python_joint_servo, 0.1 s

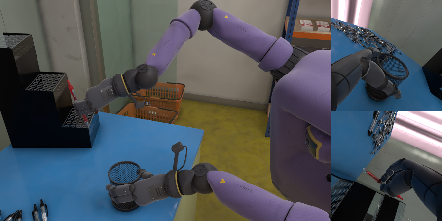R joints -34 129 29 98 19 -41 36, 698 -459 185, 55 -75 -36, 81 59 2, 6, tips 17 28 106, 26 50 107, 7 50 107. L joints 83 -13 -88 57 4 -40 150, 657 -233 65, 29 -87 -40, -95 -32 0, 78, tips 17 8 105, 26 -86 107, 7 -86 107. Torso joints 209. Camera 824 306 607, -40 -76 -51, -89 46 0
right.servo_j([-0.595, 2.260, 0.504, 1.715, 0.334, -0.711, 0.621])
right.gripper.move(0.006)
right.move_thumb(0.017, 0.028, 0.106)
right.move_index(0.026, 0.050, 0.107)
right.move_middle(0.007, 0.050, 0.107)
left.servo_j([1.448, -0.225, -1.533, 0.995, 0.062, -0.695, 2.621])
left.gripper.move(0.078)
left.move_thumb(0.017, 0.008, 0.105)
left.move_index(0.026, -0.086, 0.107)
left.move_middle(0.007, -0.086, 0.107)
torso.move(0.209)

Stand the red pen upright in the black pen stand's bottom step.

right.servo_j([-0.606, 2.206, 0.506, 1.756, 0.130, -0.795, 0.631])
right.gripper.move(0.000)
right.move_thumb(0.018, 0.035, 0.104)
right.move_index(0.026, 0.046, 0.104)
right.move_middle(0.007, 0.048, 0.105)
left.servo_j([1.448, -0.225, -1.533, 0.994, 0.064, -0.695, 2.620])
left.gripper.move(0.063)
left.move_thumb(0.016, -0.002, 0.108)
left.move_index(0.026, -0.075, 0.107)
left.move_middle(0.007, -0.079, 0.107)
